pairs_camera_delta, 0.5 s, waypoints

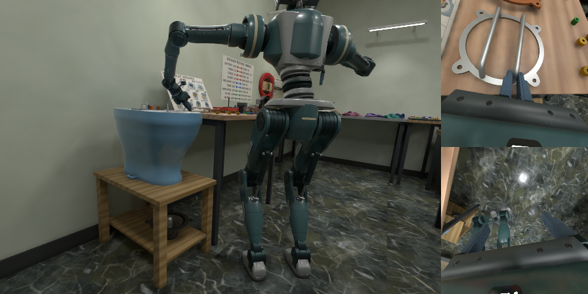R 588 -412 1418, -5 98 17, 99 2 16, 110. L -186 -234 1363, 49 62 61, 68 16 -71, 10. Base. Camera 846, 5 -98 -18

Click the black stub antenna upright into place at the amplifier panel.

R: position x=+1 y=+0 z=+1 rotation rx=+0.0 ry=-0.1 rz=+0.0 | L: position x=+1 y=-29 z=-5 rotation rx=+0.1 ry=+0.1 rz=+0.2 grip=-10 | base forward=+0 left=+0 turn_left=+0.0
